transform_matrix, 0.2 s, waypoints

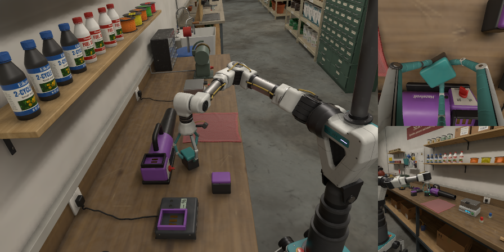R 552 -357 68, 0 -1 -100, 76 65 -1, 58, tips 0 -33 197, 28 16 198, -34 23 199. Base. Camera 766 621 861, -19 -83 -53, -95 28 -10
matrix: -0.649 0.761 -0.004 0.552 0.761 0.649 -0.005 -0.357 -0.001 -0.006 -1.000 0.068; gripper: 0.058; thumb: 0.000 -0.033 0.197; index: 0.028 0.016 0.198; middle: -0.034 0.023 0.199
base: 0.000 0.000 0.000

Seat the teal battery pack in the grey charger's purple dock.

matrix: -0.649 0.760 -0.001 0.552 0.760 0.649 -0.007 -0.356 -0.005 -0.006 -1.000 0.119; gripper: 0.043; thumb: 0.000 0.004 0.185; index: -0.019 -0.009 0.177; middle: 0.017 -0.012 0.176
